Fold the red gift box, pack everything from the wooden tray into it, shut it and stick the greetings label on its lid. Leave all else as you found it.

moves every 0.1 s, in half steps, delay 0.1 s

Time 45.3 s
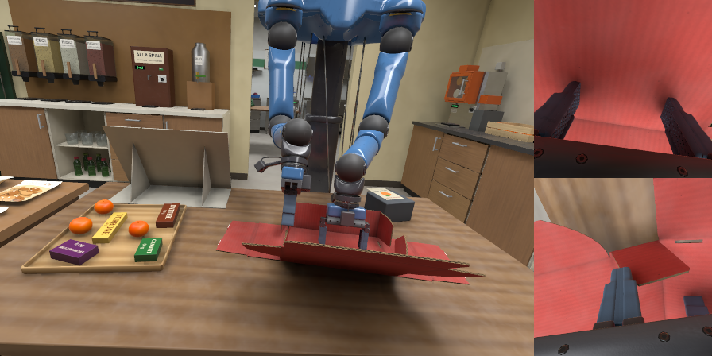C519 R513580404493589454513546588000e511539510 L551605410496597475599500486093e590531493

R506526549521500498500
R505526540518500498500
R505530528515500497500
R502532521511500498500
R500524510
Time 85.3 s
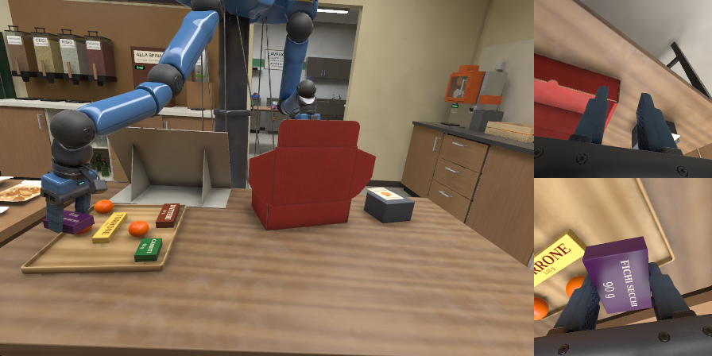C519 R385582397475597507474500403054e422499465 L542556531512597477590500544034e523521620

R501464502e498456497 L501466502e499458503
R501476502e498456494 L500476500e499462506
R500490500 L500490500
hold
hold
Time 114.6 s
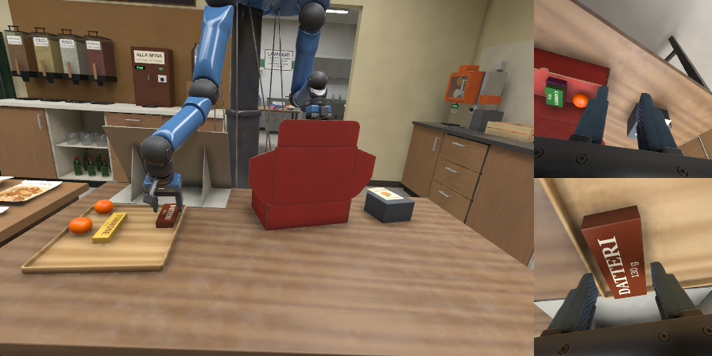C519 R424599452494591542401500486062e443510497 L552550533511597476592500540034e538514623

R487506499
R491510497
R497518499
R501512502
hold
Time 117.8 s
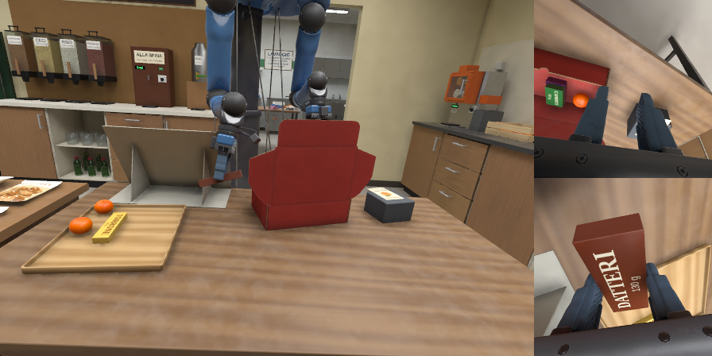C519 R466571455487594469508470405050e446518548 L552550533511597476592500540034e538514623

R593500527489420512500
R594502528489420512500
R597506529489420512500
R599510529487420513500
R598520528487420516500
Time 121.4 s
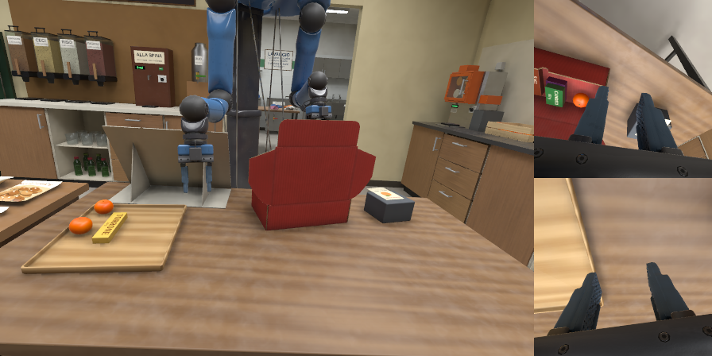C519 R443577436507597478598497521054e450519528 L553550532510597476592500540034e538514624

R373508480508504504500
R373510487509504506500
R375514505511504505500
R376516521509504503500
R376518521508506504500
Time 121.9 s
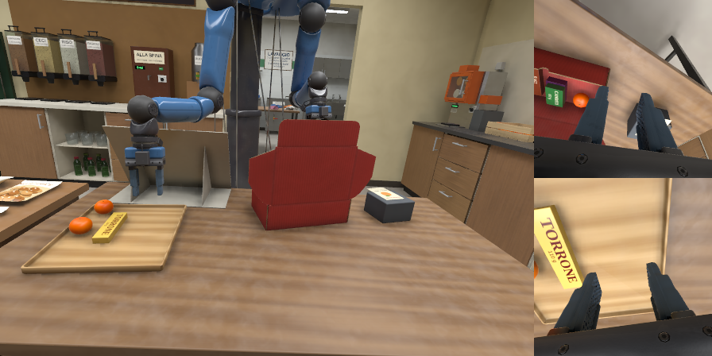C519 R410580435504599486598498518054e442516515 L553550532510597476592500540034e538514624

R381520510508506504500
R406516501507504503500
R438510494505502504500
R468504492
R491500497501500502500
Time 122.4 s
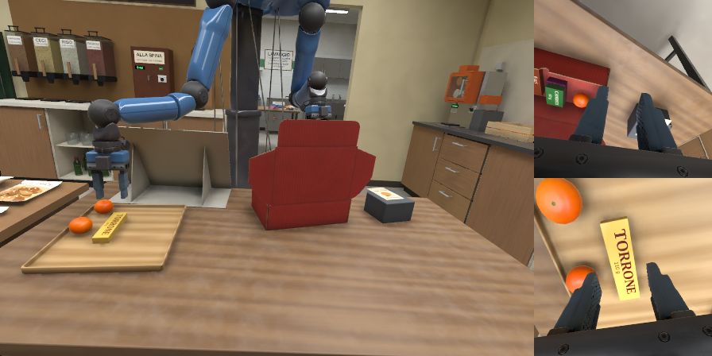C519 R388584435502600491599499515054e432512506 L552550532511597476592500540034e538514624

hold
hold
R505532489
R507566478
R507580474
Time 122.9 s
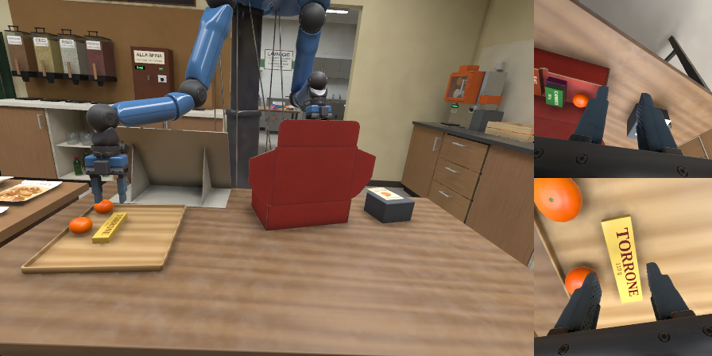C519 R389591433502600491599500515054e430511502 L553550533511596476592500540034e538514624

R505576475500502500500
R504558485
R503536493
R502516499
hold
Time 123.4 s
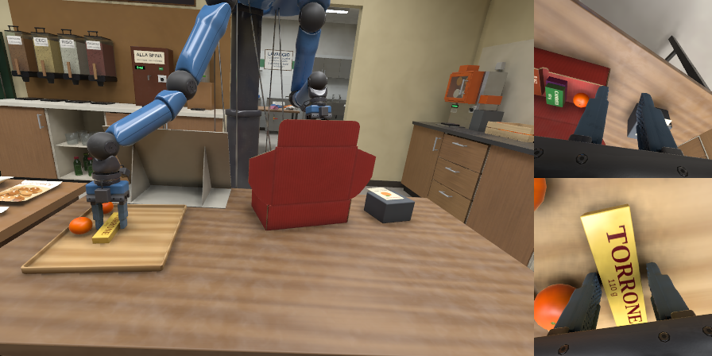C519 R390605429502600492599499514054e426505493 L552550532511597476592500540034e538514623

R500498500
R500500500500500500480
hold
hold
R500498500
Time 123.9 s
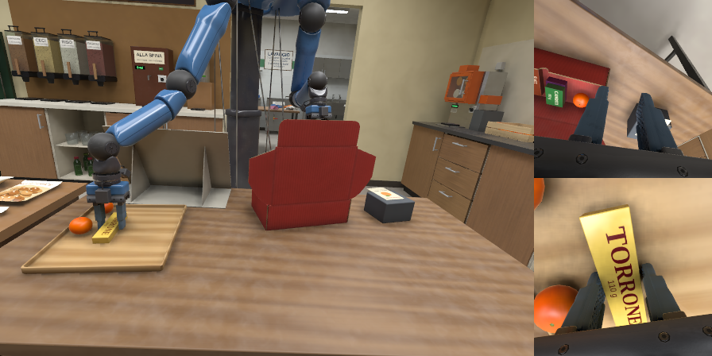C519 R390605429502600491599499514040e425505493 L552550532511597476592500540034e538514624

hold
hold
hold
R500498500500500500490
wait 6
R500456500502500499500
R500412500503500498500
R512394507508500494500
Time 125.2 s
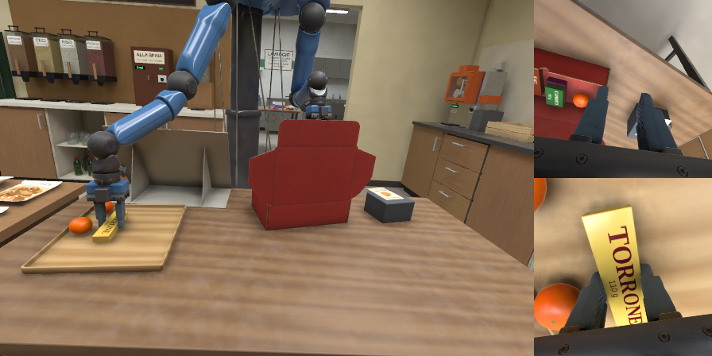C519 R390601429502600492599499514039e427506495 L552550532511597476592500540034e538514624

R533392516519498489500
R564408527524496489500
R598442535519496492500
R623472543514496495500
R631484547510494500500
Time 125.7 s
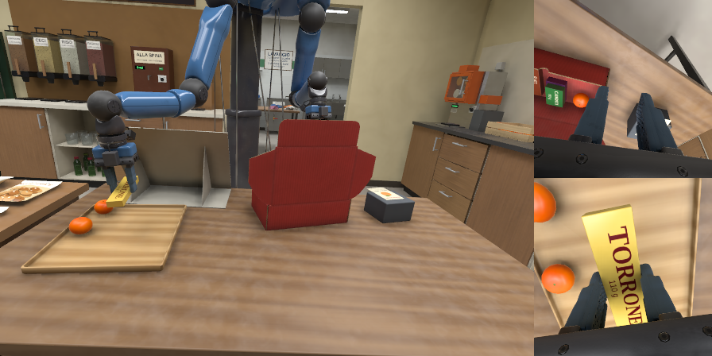C519 R403577434508599506598491515039e435511502 L552550532511597476592500540034e538514624

R629488548507494503500
R629490548505496504500
R630492545503496505500
R628492544503496505500
R628494544502496506500
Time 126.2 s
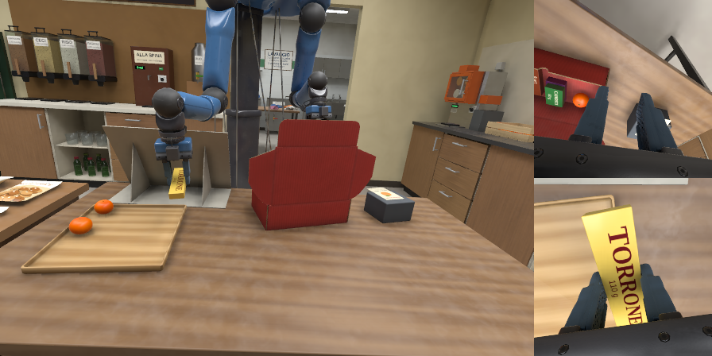C519 R442573448503599512598494519039e450518521 L553550533511597476592500540034e538514623

R628496544500496507500
R628496544499494506500
R628498544496494505500
R630502543494496506500
R629506541493496504500
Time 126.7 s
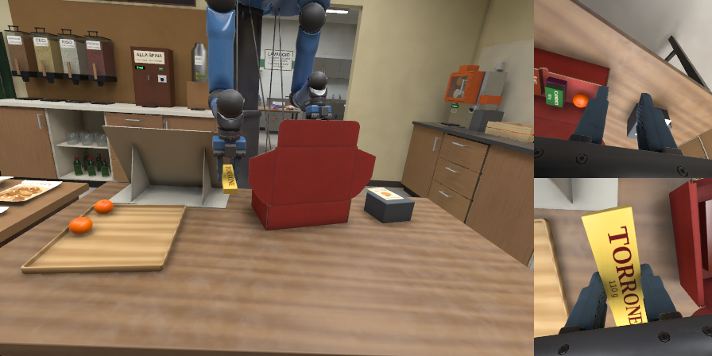C519 R476572459495599510597502524039e453519529 L553550532511597476592500540034e538514623

R629512538487496499500
R630522535483496492500
R613546525481496486500
R579582510483496485500
R543596500487496487500
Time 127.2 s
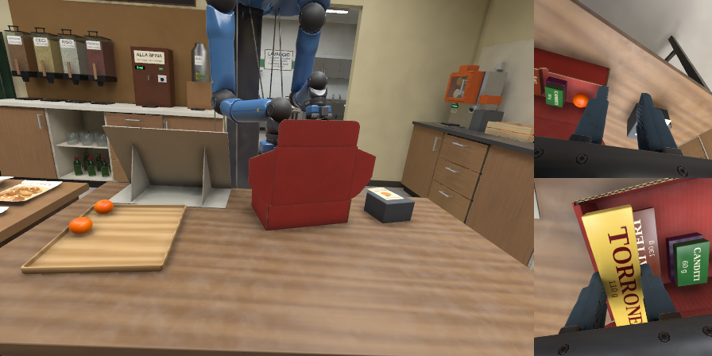C519 R506578467497600497596503527039e455519529 L553550532511597476592500540034e538514623

R518580495
R505556497
R501538497
R500524500499500498514
R501510502500500500513
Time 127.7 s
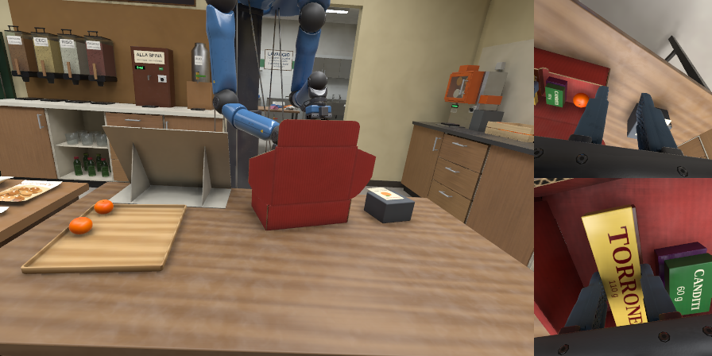C519 R512598467503600492596500528039e457518527 L552550532511597476592500540034e538514623

hold
R500498500
hold
hold
hold
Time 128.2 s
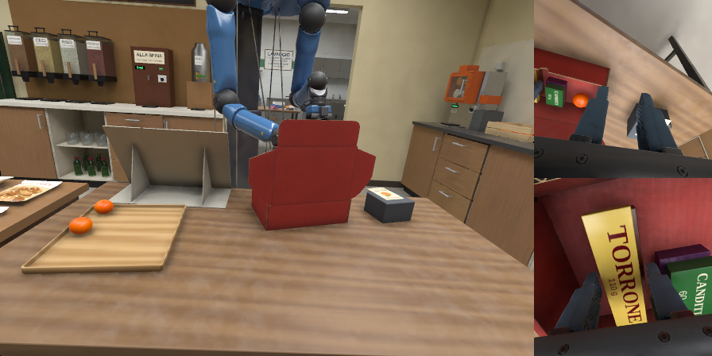C519 R512599467503600492596500528052e458518527 L552550532511597476592500540034e538514624

hold
R498446501501500502500
R493396500503502505500
R468394495511512512500
R437420489517520518500
R406450479516524516500
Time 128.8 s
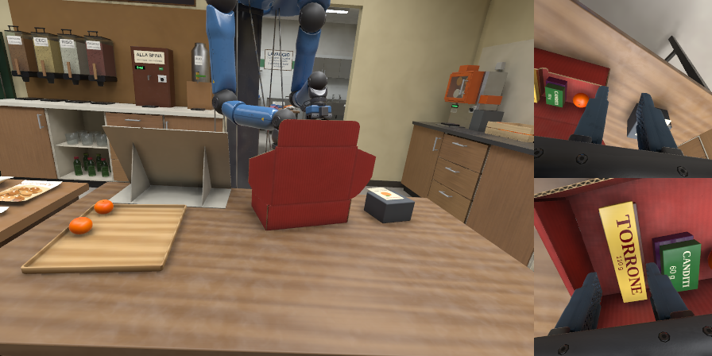C519 R507581466497600497597504523052e457518527 L553550533511597476592500540034e538514624

R384478472512524514514
R374494471507524507500
R374496471502524503500
R376498470499524503500
R375500469498526501500
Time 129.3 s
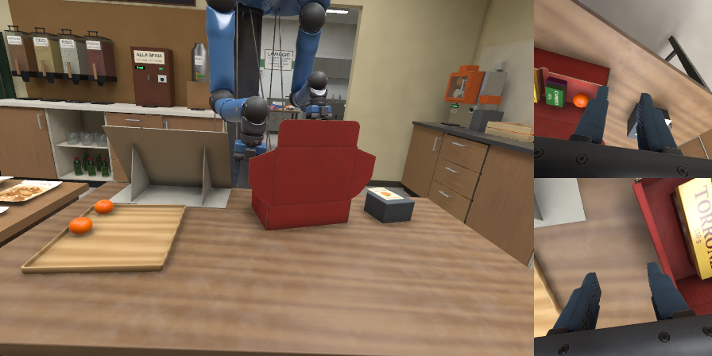C519 R480576460490599506599509504062e453519529 L553550532510597476592500540034e538514623

R377502467496526501500
R377502467494524499500
R377502467493524500500
R376504466493526500500
R376506466491526501500
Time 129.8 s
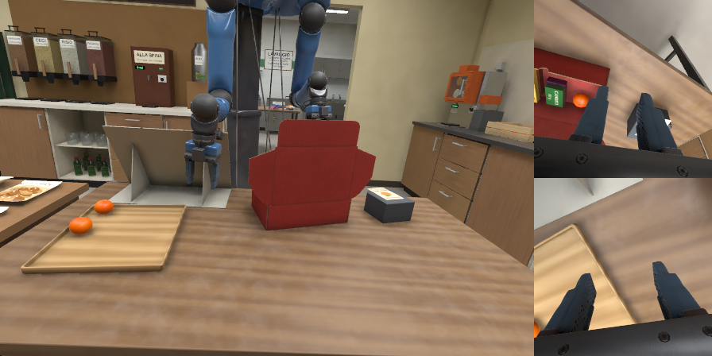C519 R447576451493600504598507480066e451519528 L553550533510597476592500540034e538514624

R376506466489524502500
R376506466488524503500
R374508464483526504500
R373510462477526508500
R373512462470524513500
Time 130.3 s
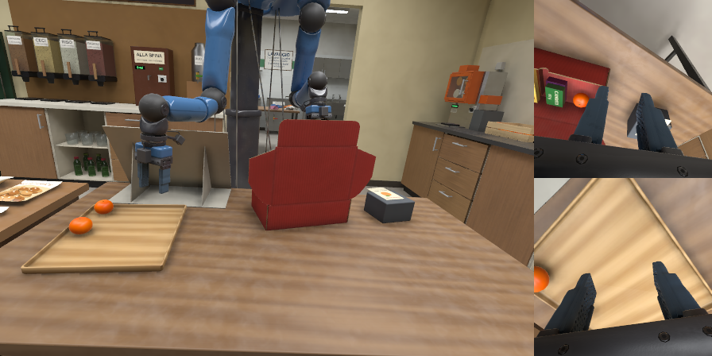C519 R410579441492600494589504455066e444517518 L553550532510597476592500540034e538514624

R373514462470524513500
R377514465476524511500
R404510476486518507500
R437506485492512503500
R467504491
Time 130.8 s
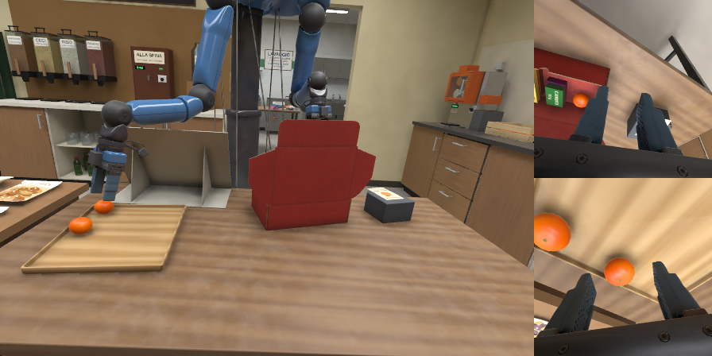C519 R382582433482596477579500439066e436515512 L552550533511597476592500540034e538514624

hold
hold
hold
hold
R489528483
